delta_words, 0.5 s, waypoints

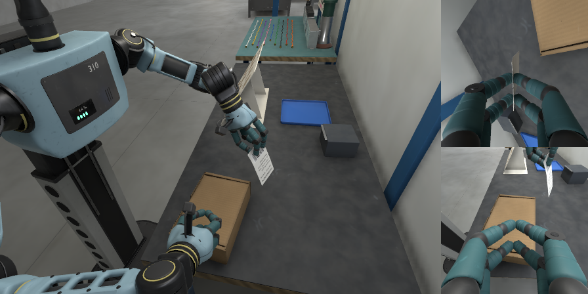R -66 473 335, 16 49 86, 98 1 -18, 0, tips 19 -5 131, 19 8 130, -19 4 130, -19 -9 130. L 77 443 553, 45 86 -24, -66 51 55, 0, tips 18 4 130, 19 -8 130, -19 -7 130, -19 5 130. Base. Camera 1435, -4 62 79, 100 6 0

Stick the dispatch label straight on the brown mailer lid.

R right 13 down 7 away 20 tipnear 4 ccw 2 open 1t500501500i500497499m500496499r500503499 L left 133 down 22 near 89 tipnear 13 ccw 8 tipright 17t500496498i500512494m500512494r500494498 B500499500
